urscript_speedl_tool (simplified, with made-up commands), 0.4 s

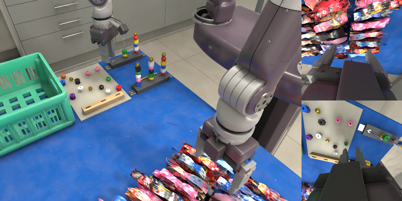R -153 469 740, 1 100 1, 43 -2 90, 26. L 147 459 279, 0 100 0, -56 0 83, 94. Base. Camera 566, 0 68 73, 100 0 0

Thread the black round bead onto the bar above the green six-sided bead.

right: speedl(in_tool([-0.012, -0.163, 0.091, 0.00, 0.02, -0.47]), a=5)
right: rq_move(184)
left: speedl(in_tool([0.000, -0.001, 0.000, 0.00, 0.00, 0.00]), a=5)
left: rq_move(0)
set_base([0.000, 0.000, 0.000])
